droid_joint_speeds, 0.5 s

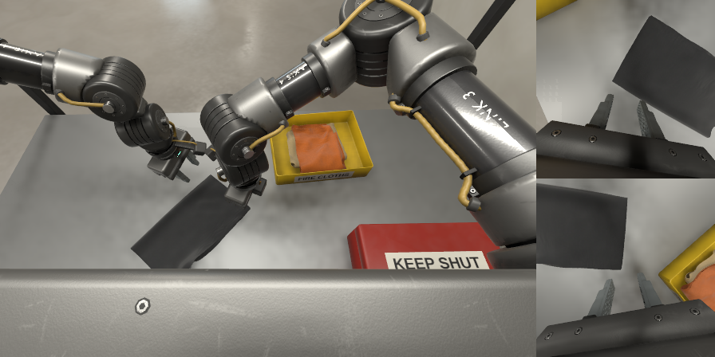R joints 93 -13 -113 107 -70 -14 141, 386 54 111, 18 4 -98, 91 -38 15, 41. L joints 98 34 -123 121 -53 -14 58, 452 211 111, 12 -12 -99, -91 38 -16, 42. Torso joints 794. Base. Head 0 61. Camera 115 0 672, 48 0 -87, 0 -100 0

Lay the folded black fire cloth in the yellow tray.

[-0.18, 0.01, 0.01, -0.33, 0.07, 0.19, 0.02, 0.63, -0.10, -0.32, -0.03, -0.39, -0.09, 0.26, -0.33, 0.62, 0.000, 0.000, 0.000, 0.000, 0.00, 0.00]
